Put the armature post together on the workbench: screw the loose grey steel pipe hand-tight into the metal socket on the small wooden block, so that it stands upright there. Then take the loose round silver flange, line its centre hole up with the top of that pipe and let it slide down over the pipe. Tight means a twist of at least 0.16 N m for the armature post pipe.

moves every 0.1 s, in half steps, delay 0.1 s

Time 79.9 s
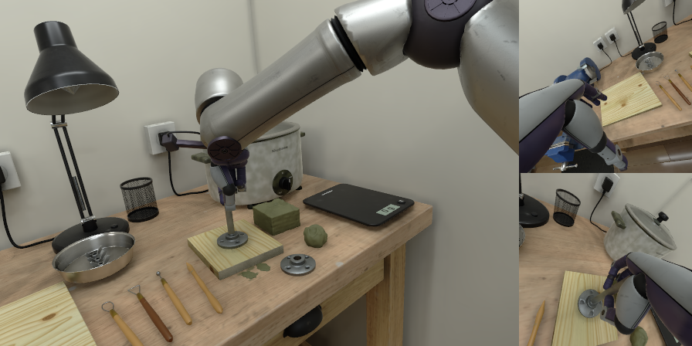C517 R478568403499600497496503600000t513538614i524560614m506536585r489528570 L432524295500600500580500439105t517512636i528385637m506384638r482384634

R502522499503508497500
hold
hold
R502508499
R502498499t504508494i499490492m500499498
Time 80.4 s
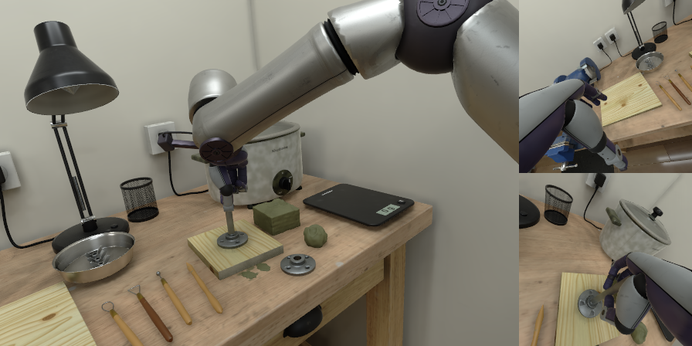C517 R478568403499600497502503600000t513538613i524560614m505536585r489528570 L432524295500600500580500439105t517512636i528385637m506384638r482384634

R500496500t502503498i500496497m500500499
Rt499499500i500501500m500501500
Rm500500499
Rt499497500i500502500
Rt500497499i500502499
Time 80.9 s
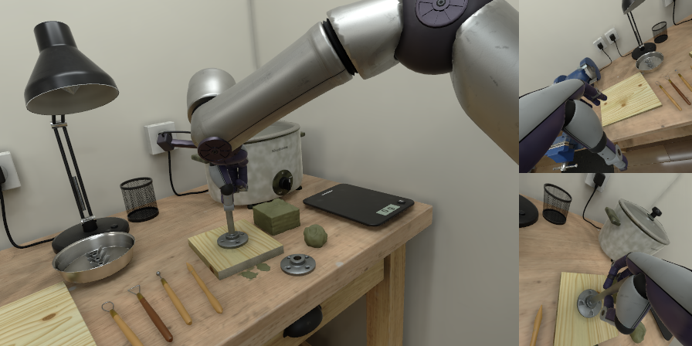C517 R478567403500600498503502600000t512537614i524561615m506537586r489528570 L432524295500600500580500439105t517512636i528385637m506384638r482384634

Rt501494499i501508499m500499501r500500503
Rt503495499m500500503r500501510
Rt504499500m500500508r500501512
Ri500501500m500500508r500502511
Rm500500513r500502508
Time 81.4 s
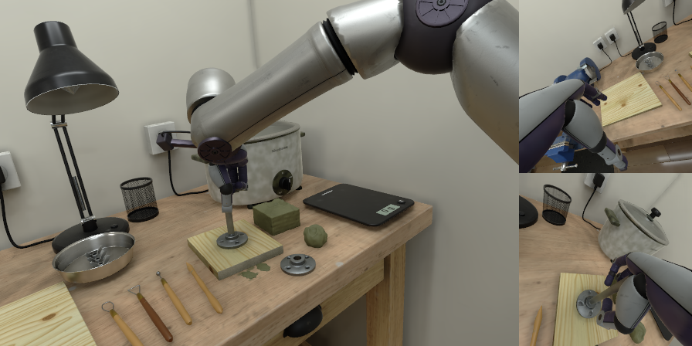C517 R478567403500600498503502600005t515531613i525569614m505536589r489528579 L432524295500600500580500439105t517512636i528385637m505384638r482384634

Rt501501499m500501511r500501505
Rm500501510r500501503
hold
Rm500501504r500501501
R500500500t500497500i500503500m500501504r500500501
R500494500t500493502i501509500
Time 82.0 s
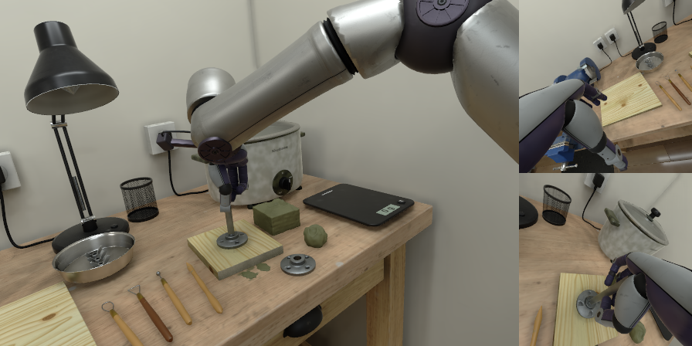C517 R478567403500600498503502600003t517533613i525569614m505536602r489531587 L432524295500600500580500439105t517512636i528385637m505384638r482384634

R500484500t500493502i501509500
R498464501t500494502
R500446500m500501499
R500436500t500498500m500500498
R500434500m500500497
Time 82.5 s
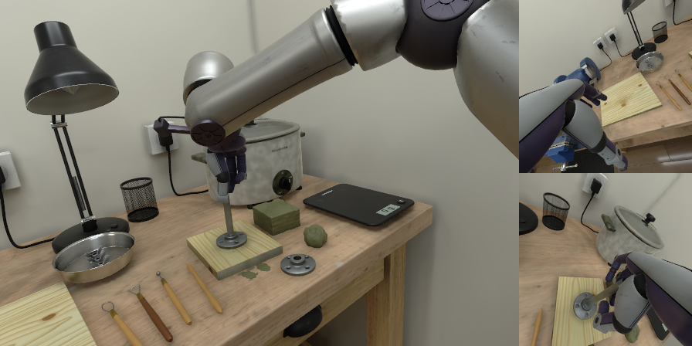C517 R478560403499600498503502600017t517525615i526578614m505538606r489531588 L432524295500600500580500439105t517512636i528385637m506384638r482384634

R499438498m500499494
R500444500m500499494
R500460500
R500476500
R500490500
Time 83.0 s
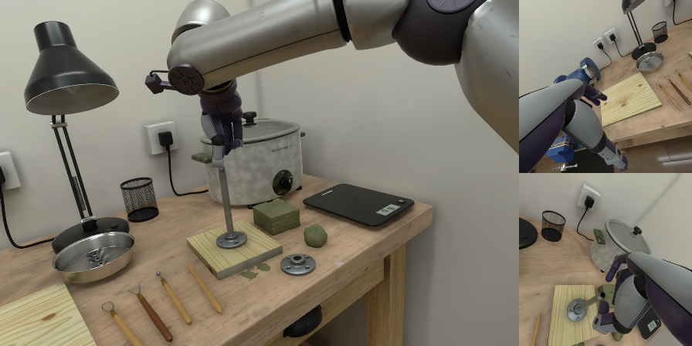C517 R478544403499600498504502600017t517524615i526579614m506537599r489531588 L432524295500600500580500439105t517512636i528385637m505384638r482384634

hold
hold
R509500495501502502500
R523498486503506503500
R545496472507512508500
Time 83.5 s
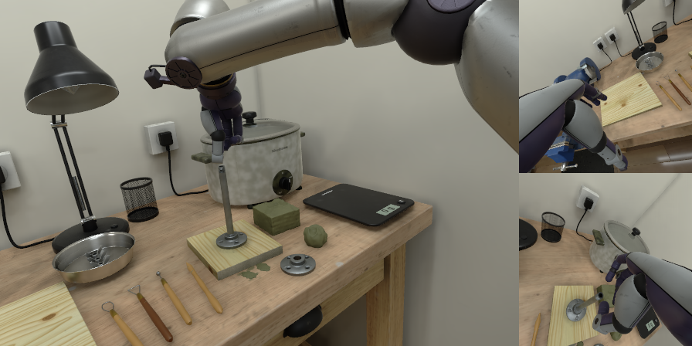C517 R479543403499600498504502600017t517524615i526579614m505537599r489531588 L432524295501600500580500439105t517512636i528385637m506384638r482384634

R562498460508518512500
R575500453508520518500
R580508449507522521500
R577522452505522521500
R563542457503520516500
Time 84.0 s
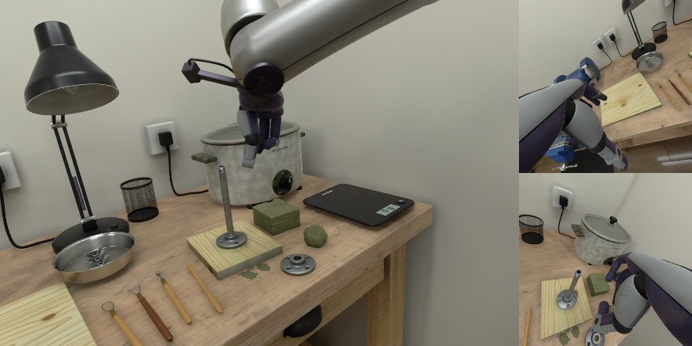C517 R496543392486599508521495598017t517524615i526579614m505537599r489531588 L432524295501600500579500439105t517512636i528385637m505384638r482384634

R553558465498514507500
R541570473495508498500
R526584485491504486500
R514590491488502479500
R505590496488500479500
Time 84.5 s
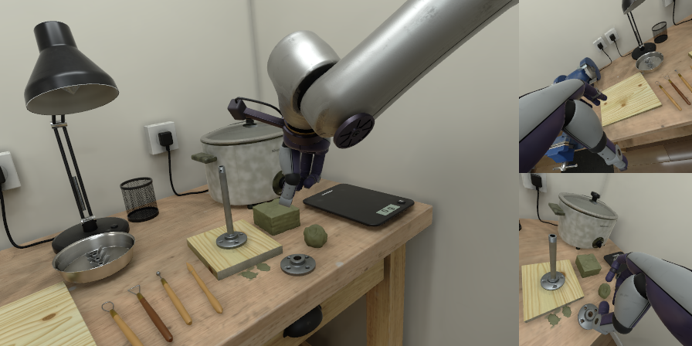C517 R509559384483598509532497595017t517524615i526579614m506537599r489531588 L432524295501600500580500439105t517512636i528385637m506384638r482384634

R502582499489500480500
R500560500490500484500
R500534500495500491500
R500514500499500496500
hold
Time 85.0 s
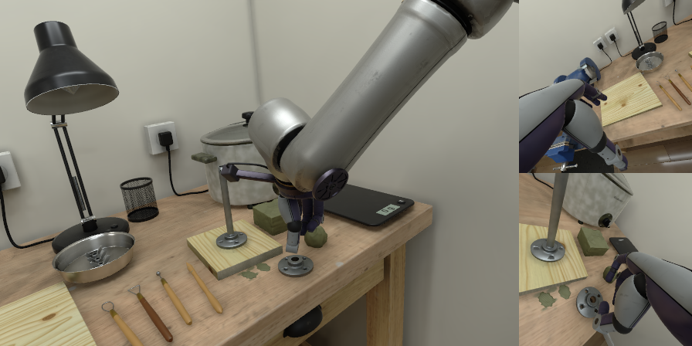C517 R510578383499600500532500595017t517524615i526579614m505537599r489531588 L432524295500600500580500439105t517512636i528385637m505384638r482384634

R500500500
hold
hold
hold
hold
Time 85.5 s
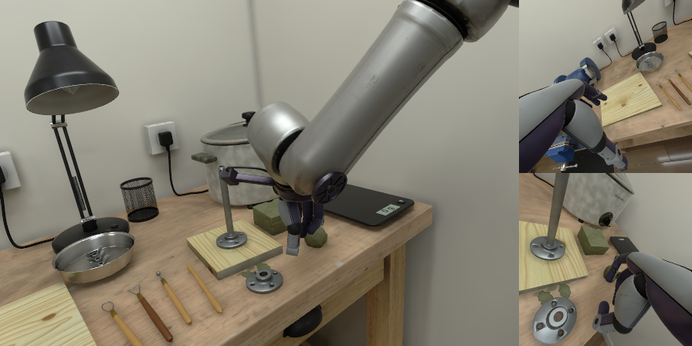C517 R510579383500600500532500595017t517524615i526579614m505537599r489531588 L432524295500600500580500439105t517512636i528385637m505384638r482384634

R494502496
R486504490501502504500
R473510484501504508500
R464514476501506508500
R461520473501508510500
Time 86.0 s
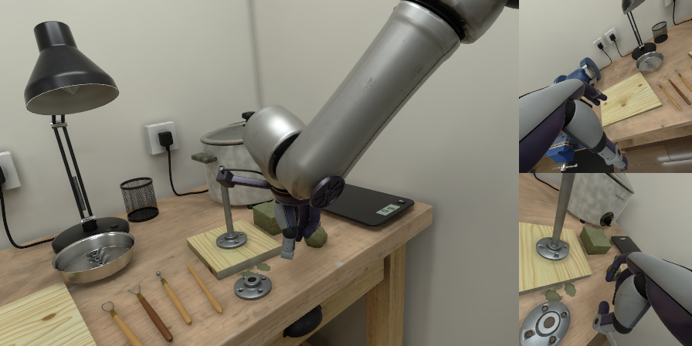C517 R507580381497600500533501594017t517524615i526579614m505537599r489531588 L432524295500600500580500439105t517512636i528385637m505384638r482384634

R464522474501506510500
R475528481502504506500
R487528492501502504500
R492524496
R497514499
